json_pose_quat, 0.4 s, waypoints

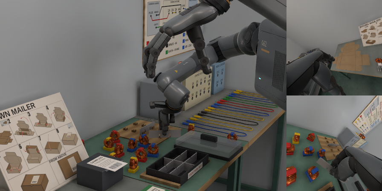R 369 -384 99, 1 -10 -99, 1 -99 10, 0, tips 17 39 123, 24 52 125, 6 52 124, -13 42 57. L 493 352 504, 0 0 -100, -100 0 0, 96, tips 17 13 122, 29 -106 123, 6 -107 125, -18 -107 121. Base. Camera 690 1203 687, -14 -95 -27, -99 14 1
{"right": {"position": [0.369, -0.384, 0.099], "rotation": [0.052, 0.999, 0.005, 0.003], "gripper": 0.000, "thumb": [0.017, 0.039, 0.123], "index": [0.024, 0.052, 0.125], "middle": [0.006, 0.052, 0.124], "ring": [-0.013, 0.042, 0.057]}, "left": {"position": [0.493, 0.352, 0.504], "rotation": [0.000, -0.707, 0.707, 0.000], "gripper": 0.096, "thumb": [0.017, 0.013, 0.122], "index": [0.029, -0.106, 0.123], "middle": [0.006, -0.107, 0.125], "ring": [-0.018, -0.107, 0.121]}, "base": [0.000, 0.000, 0.000]}

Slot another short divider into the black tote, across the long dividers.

{"right": {"position": [0.375, -0.303, 0.098], "rotation": [0.047, 0.989, -0.143, -0.007], "thumb": [0.021, 0.062, 0.113], "index": [0.023, 0.039, 0.119], "middle": [0.006, 0.042, 0.118], "ring": [-0.013, 0.043, 0.056]}, "left": {"position": [0.493, 0.352, 0.503]}, "base": [0.000, 0.000, 0.001]}
